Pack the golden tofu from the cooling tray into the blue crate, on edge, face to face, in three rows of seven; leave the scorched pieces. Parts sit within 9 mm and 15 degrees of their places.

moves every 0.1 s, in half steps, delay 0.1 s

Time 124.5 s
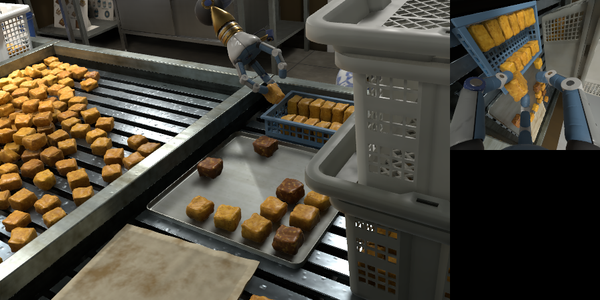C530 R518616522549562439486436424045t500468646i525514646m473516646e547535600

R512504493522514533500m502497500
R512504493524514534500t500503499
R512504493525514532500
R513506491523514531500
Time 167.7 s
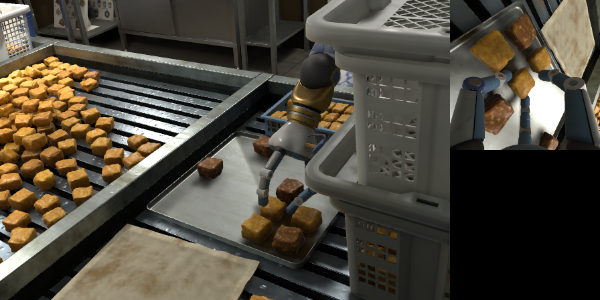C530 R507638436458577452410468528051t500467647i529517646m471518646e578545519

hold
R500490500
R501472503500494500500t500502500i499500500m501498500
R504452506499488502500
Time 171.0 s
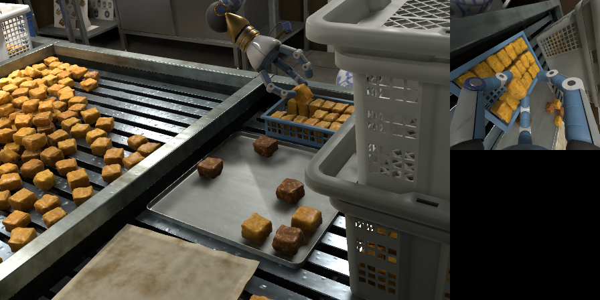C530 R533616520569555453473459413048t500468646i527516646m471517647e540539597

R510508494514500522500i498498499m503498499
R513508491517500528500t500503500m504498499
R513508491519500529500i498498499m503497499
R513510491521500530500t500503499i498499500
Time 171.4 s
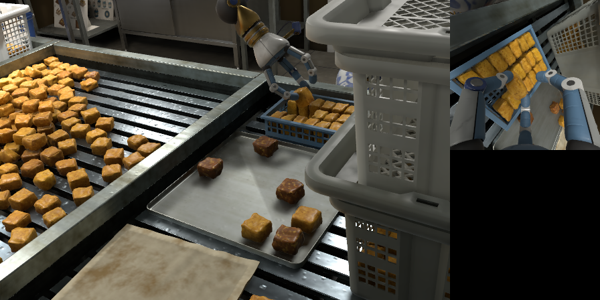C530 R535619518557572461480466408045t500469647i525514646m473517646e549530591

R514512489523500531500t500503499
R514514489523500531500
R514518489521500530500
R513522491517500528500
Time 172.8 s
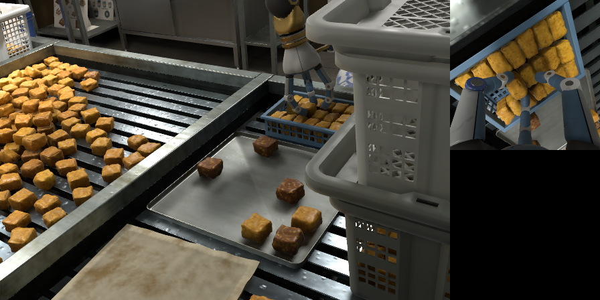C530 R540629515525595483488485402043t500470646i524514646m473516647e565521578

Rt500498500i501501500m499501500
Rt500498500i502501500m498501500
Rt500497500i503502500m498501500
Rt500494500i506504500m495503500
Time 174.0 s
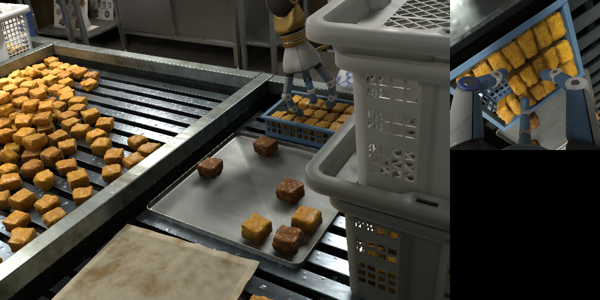C530 R540626515526595482485485402065t500459647i532519646m463521647e566520578

R489466462494528484500t500503500m504498500
R485482435491536478500t500503500
R480494417487540476500
R480498413484544477500
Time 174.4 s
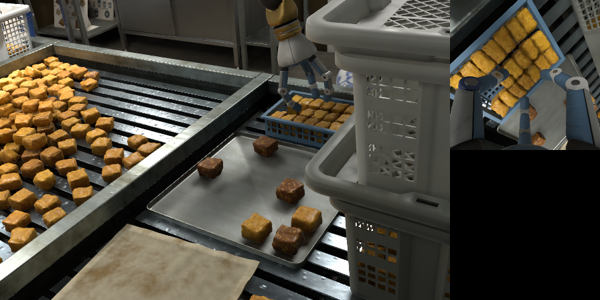C530 R537621504533590471463484409060t500462647i532519646m466519647e559524577

R480502408484546481500m501500500e454530489
R480502408487546485500
R480502406491548487500
R482502403494550488500
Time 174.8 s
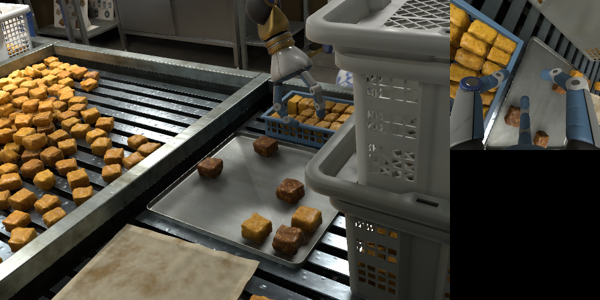C530 R533621483532582452432484428060t500462647i532519646m467519647e551530572

R480502402498550490500
R480504402504550491500
R482504403509550491500
R482504403509548491500
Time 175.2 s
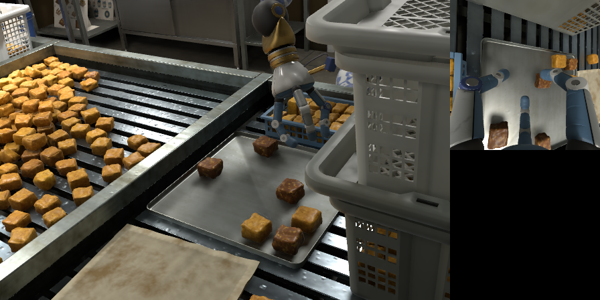C530 R528623462519581445410493458060t500462647i532519646m467519647e552533557

R482506403510548489500
R482512403511548487500
R481516409511544487500
R483518419511538487500
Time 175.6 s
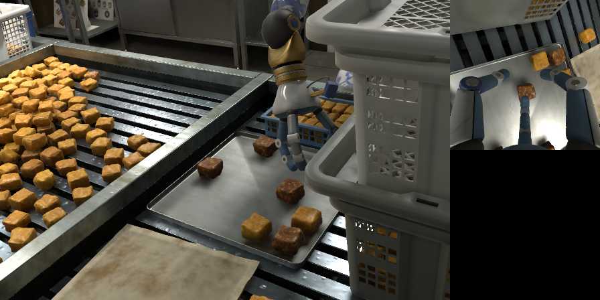C530 R524625441508585448400505492060t500462647i532519646m467519647e555541537

R488518437509528491500
R493514455505520494500
R496506476502512496500
hold
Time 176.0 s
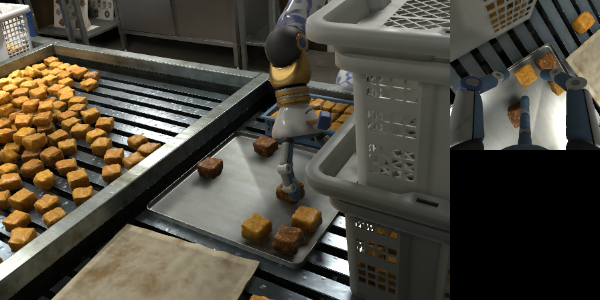C530 R521629428505588452401512511060t500462647i532519646m467519647e557550526

hold
hold
hold
R500508500505500509500
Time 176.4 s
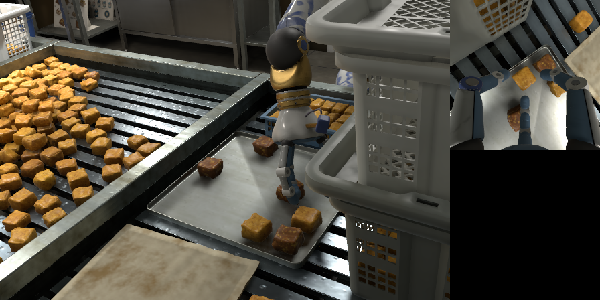C530 R521629428505588452402512512060t500462647i532519646m467519647e557550526

R502516496512500517500
R503522495515500520500
R503524495516500523500
R501524494516500523500
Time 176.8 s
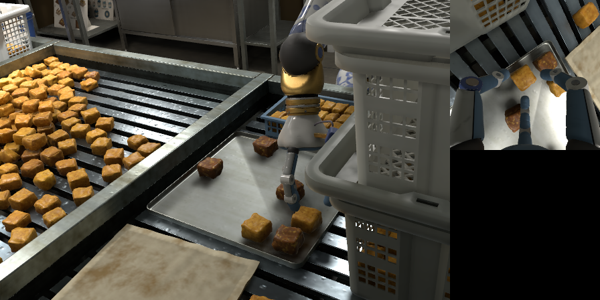C530 R521634427490592462401494512060t500462647i532519646m467519647e563551521

R502524492514498522500
R498518490512498517500
R496514489509500513500
hold
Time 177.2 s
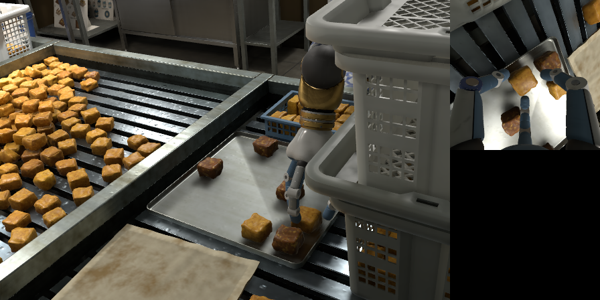C530 R520638426480593470402482510060t500462647i532519646m467519647e569556515

R501502498
hold
hold
Rt500503500i498499500m502499500
Rt500505500i496497500m504498500
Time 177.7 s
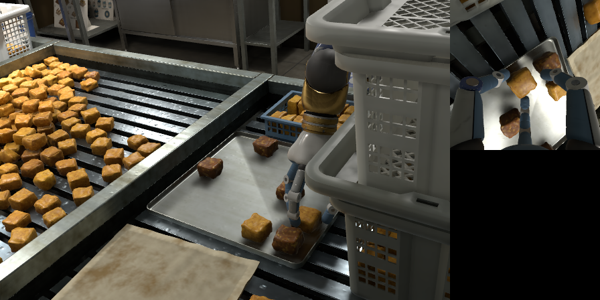C530 R520638426479593470402482510059t500462647i532519646m467519647e569556514

Rt500505500m504498500
Rt500504500i496497500m504497500
Rt500502500i499499500m502499500
hold
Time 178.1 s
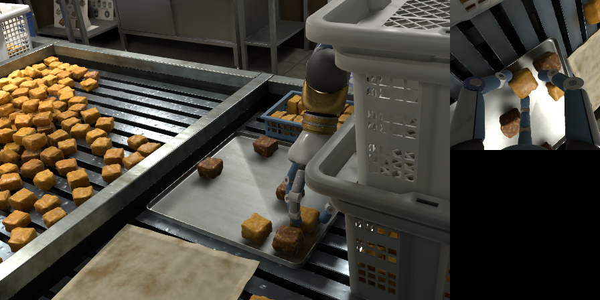C530 R520638425479593470402482510050t500467647i528516646m471517647e569556514

hold
R497494501496496494500
R496488505491492487500
R494482508484486477500
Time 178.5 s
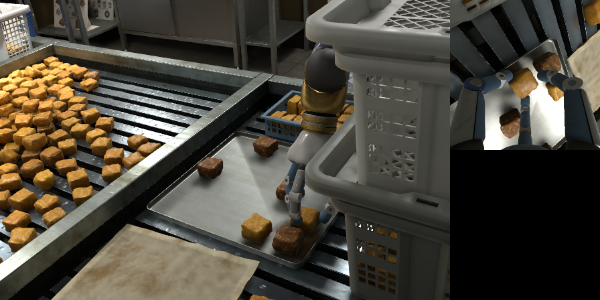C530 R520637426483593467402485509050t500468647i528516646m471517647e566555517

R493476510481480471500t500502499i499500499m502498499
R488468512481474466500
R487460514480468464500i499500500
R486452520481462465500
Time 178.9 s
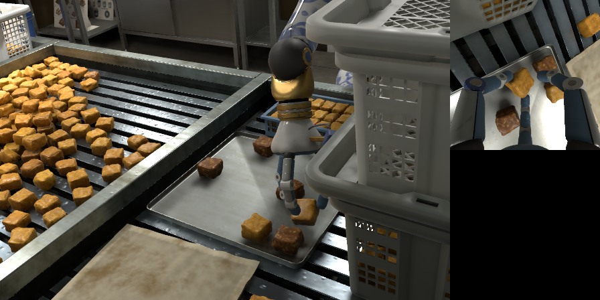C530 R519630428514587453401511490048t500468646i527516646m472517646e551557526

R486446533483458472500
R489454564482460487500
R494464592484466501500
R500470606484470510500
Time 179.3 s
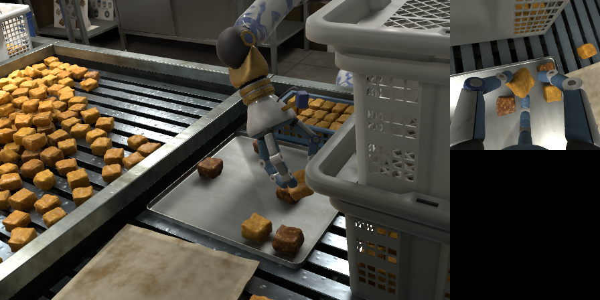C530 R517621438536579450409518464048t500468646i527516646m472517646e541555537

R502478607482472514500
R503484610482470514500
R506490612481470511500e494458597
R513496608478468509500
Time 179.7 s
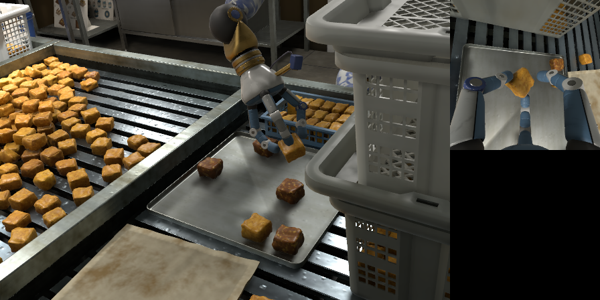C530 R518616461539575446418502443048t500468646i527516646m472517646e541541559

R515500607478468509500
R515504607477466507500
R515504607476466504500m501498500
R513506606476466504500
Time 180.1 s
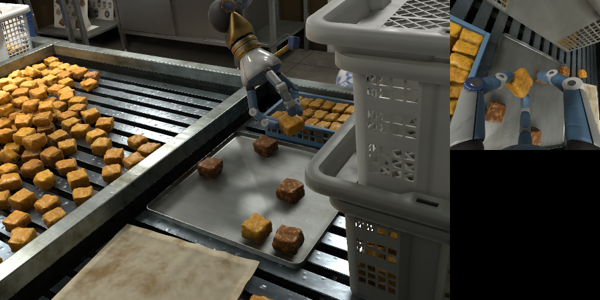C530 R521616488548566442435482426048t500468646i527516646m472517646e540538578

R514506604475464501500
R513506604474464499500
R511506603475466497500
R512504590480468495500t500501500
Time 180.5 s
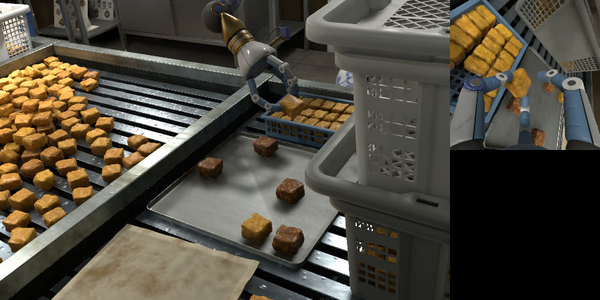C530 R524616507560557443453467418048t500468646i527516646m472516647e538540593

R508504575483472494500
R505504558487478496500
R504504542490484497500
R504502524495490497500
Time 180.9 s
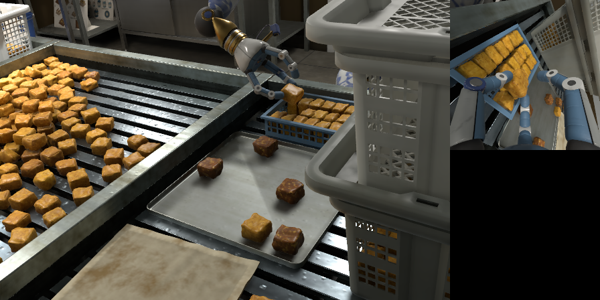C530 R526616523571548448467457416048t500468647i527516646m472516647e536545599

hold
hold
hold
R504502497509500513500t500503499i498499499m503498499
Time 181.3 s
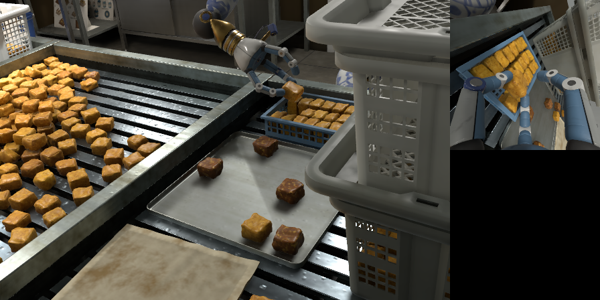C530 R526617525573546449469456416048t500468647i527516646m472516647e536545600

R507502495518500527500
R510504494523500531500m504498499e545448475
R508506493524500534500e551446471
R511506492525500536500m503497499e558446466
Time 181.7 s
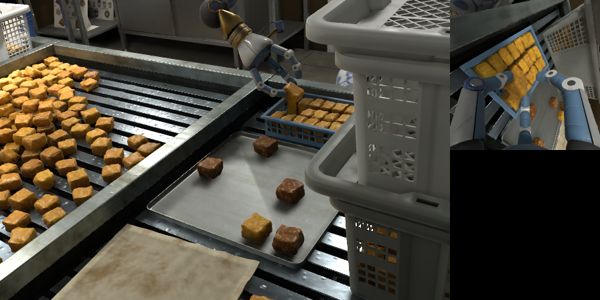C530 R527618524562566457477463410046t500469646i526515645m473517646e545534594

R511508492525500536500
R510510494525500536500
R511510492525502536500
R513512491525502536500
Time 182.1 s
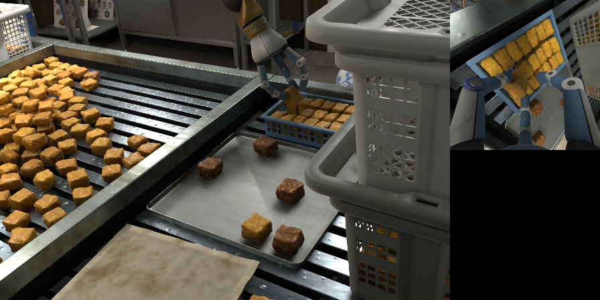C530 R529621522540587472485476404045t500469646i526515645m473516646e559524586

R513516491526500534500
R517522488524500534500
R519526487519500529500
R520526485511500519500
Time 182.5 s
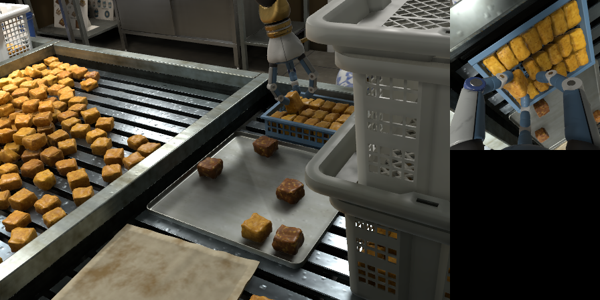C530 R532626521516598489489491401045t500469646i526515645m473516646e569520577

R517520488505500507500
R510510494
hold
R500500500500500500500
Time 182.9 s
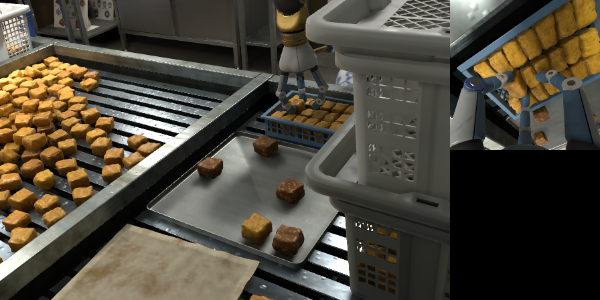C530 R535630519510599493490494401045t500469646i526515645m473516646e569520575

R500500500
Rt500502500m501498499
Rt500501500m500499500
R500498500t500499500i501500500m499500500
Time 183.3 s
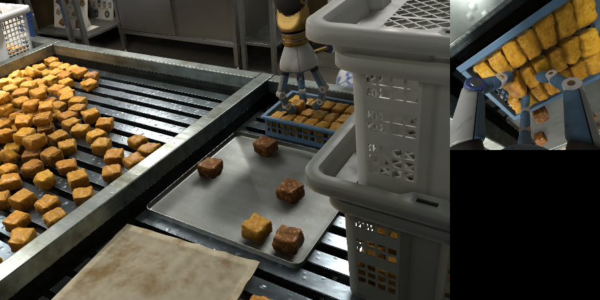C530 R535630519510599493490494401045t500469646i526515645m473516646e569520575

Rt500498500i501501500m499501500
Rt500498500i502501500m498501500
Rt500497500i503502500m498501500
Rt500497500i504502500m497502500
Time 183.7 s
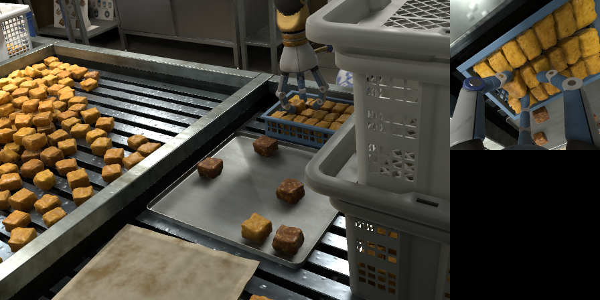C530 R535630519510599493490494401049t500467646i527516645m471517646e569520575

Rt500497500
Rm498501500
Rt500498500
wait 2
R500494500500502500500
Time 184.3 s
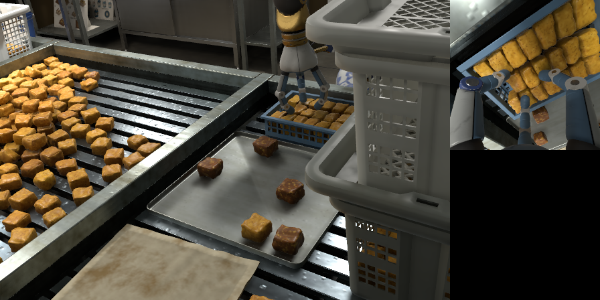C530 R535630519510599493490494401056t500463646i530517645m469518646e569520575

R496476498495508496500
R493460492488516488500i501501501
R485466471484526479500i502501501m499500500
R476478444477532474500
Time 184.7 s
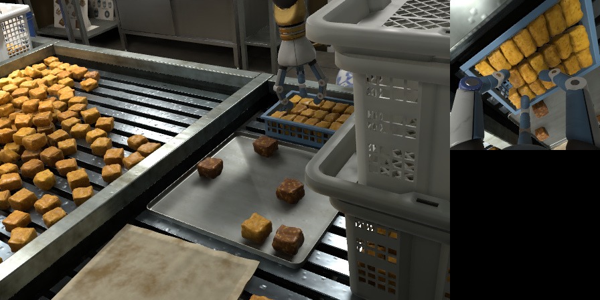C530 R534624517515598486480489403057t500463646i531518646m469518646e569520577

R470490428472536475500
R467496425469540476500
R467500420468540478500e438532513
R468500418467540482500
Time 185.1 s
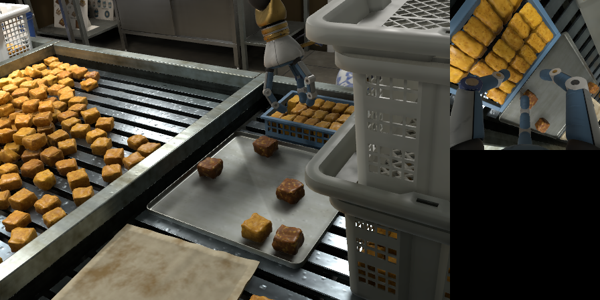C530 R527621500526588461451477416058t500463646i532518646m468518646e555526579

R470500415468544487500
R469502412473546492500
R469502408479548497500
R470502406485550499500
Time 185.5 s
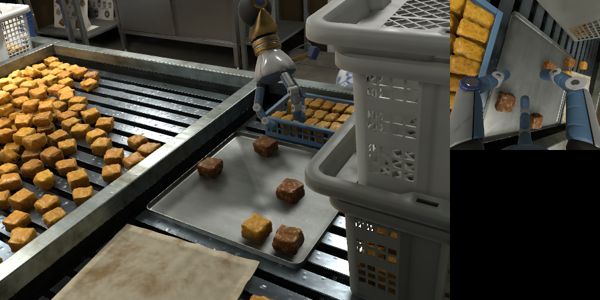C530 R520621480517576437425469442058t500463646i532518646m468518646e548531576

R472502405493552501500
R473504403499552502500
R473504403504552502500
R471502402504552500500
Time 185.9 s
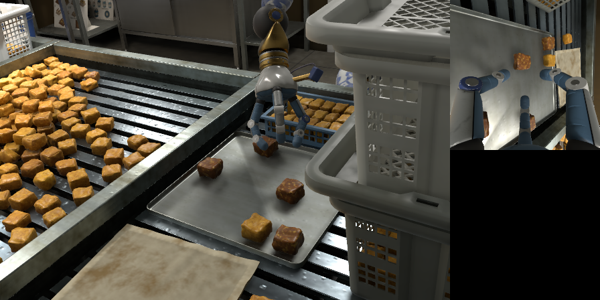C530 R513623459492574434409468475058t500463646i532518646m468518646e554531557

R472508400507552499500e577522362
R472516405510550498500
R474520410512546499500
R477520418512542499500
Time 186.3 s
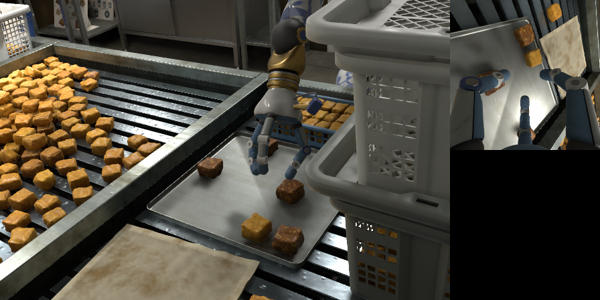C530 R505626439472580446405472508058t500463646i532518646m468518646e569541527

R483518434510534498500
R488514455505524498500
R495508478502512501500
hold
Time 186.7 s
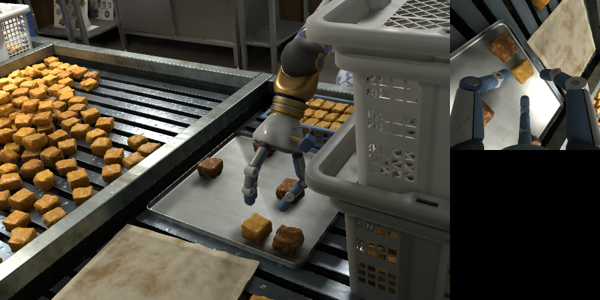C530 R502630427463583459408473527058t500463646i532518646m468518646e573554514

R500500500
R500500500500500500500
R500500500
hold
R500502500
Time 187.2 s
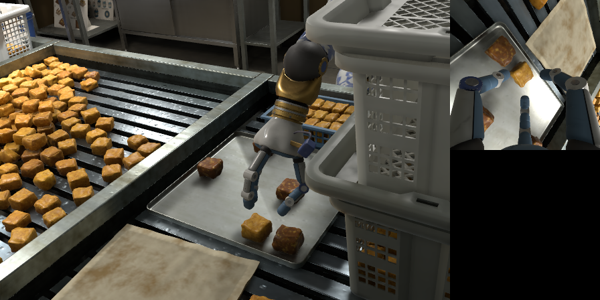C530 R502630427462583459408472528058t500463646i532518646m468518646e573554514

R498514499500502500500
R497526496
R493530492500502500500
R490528489
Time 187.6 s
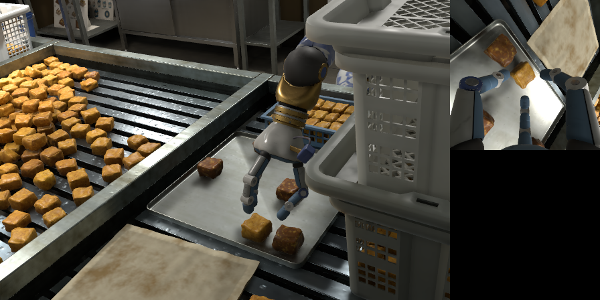C530 R501634426462583460408472529058t500463646i532518646m468518646e573558512

R488522488
R488510488
R493504492
hold
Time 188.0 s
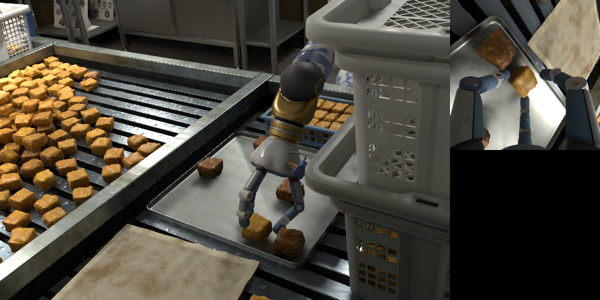C530 R499638423462583460408472529058t500463646i532518646m468518646e570563510

R500498500
hold
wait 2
Rt500504500i496498500m504498500
hold
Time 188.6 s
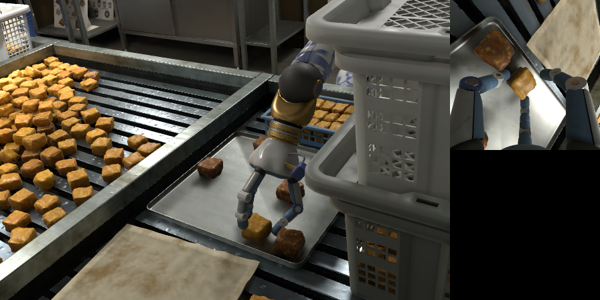C530 R498638423462583460408472529058t500463646i532518646m468518646e570562510

Rt500504500i496498500
Rt500501500i499499500m501500500
hold
Rt500501500i499500500m501499500
R502490501500498500500
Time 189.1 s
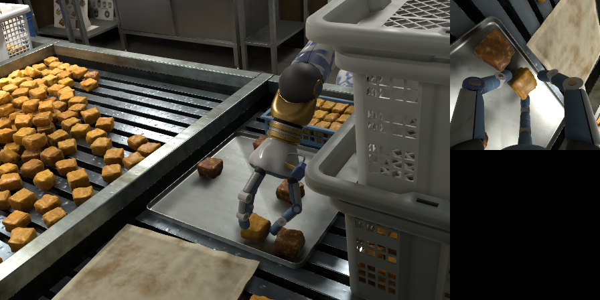C530 R499638423462583460408472529051t500466646i528516646m471517646e570562510

R503470504499494502500
R504448506496490503500
R506430510496484503500t500501500m501499500
R508428530496474503500
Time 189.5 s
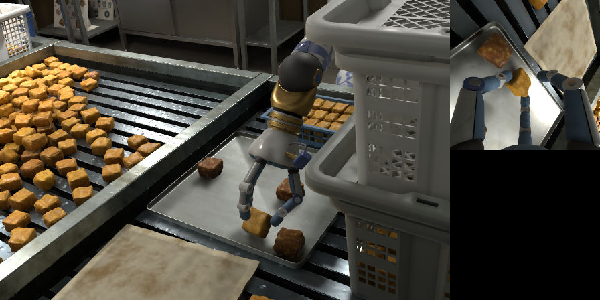C530 R499630424463582456407471524050t500467647i527516646m471517647e571555515

R512440563494464504500
R517458590490458502500i500499500m502499500
R520470603490454502500t500501500
R519480604490454502500i499499500
